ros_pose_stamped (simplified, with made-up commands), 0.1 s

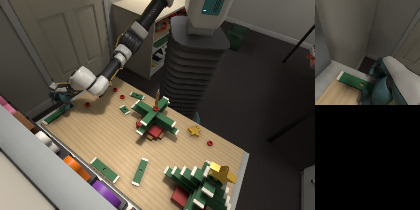R 440 -672 45, 35 -23 -91, -53 -84 0, 24, tips 17 20 107, 16 74 108, 7 43 74, -10 40 66, -22 40 59. Base. Camera 880 -291 637, -64 9 -77, 1 99 11
pose: {position: {x: 0.4398, y: -0.6722, z: 0.0451}, orientation: {x: 0.938, y: -0.272, z: 0.204, w: 0.061}}
gripper: {position: 0.0240}
thumb: {thumb_x: 0.0170, thumb_y: 0.0198, thumb_z: 0.1066}
index: {index_x: 0.0163, index_y: 0.0743, index_z: 0.1076}
middle: {middle_x: 0.0066, middle_y: 0.0433, middle_z: 0.0737}
ring: {ring_x: -0.0099, ring_y: 0.0401, ring_z: 0.0658}
little: {little_x: -0.0215, little_y: 0.0395, little_z: 0.0593}
base: {forward: 0.0000, left: 0.0000, turn_left: 0.000}

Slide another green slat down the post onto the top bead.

pose: {position: {x: 0.4486, y: -0.6802, z: 0.0228}, orientation: {x: 0.938, y: -0.272, z: 0.204, w: 0.062}}
gripper: {position: 0.0242}
thumb: {thumb_x: 0.0171, thumb_y: 0.0194, thumb_z: 0.1065}
index: {index_x: 0.0169, index_y: 0.0747, index_z: 0.1074}
middle: {middle_x: 0.0066, middle_y: 0.0435, middle_z: 0.0730}
ring: {ring_x: -0.0099, ring_y: 0.0400, ring_z: 0.0658}
little: {little_x: -0.0208, little_y: 0.0395, little_z: 0.0586}
base: {forward: 0.0000, left: 0.0001, turn_left: 0.000}
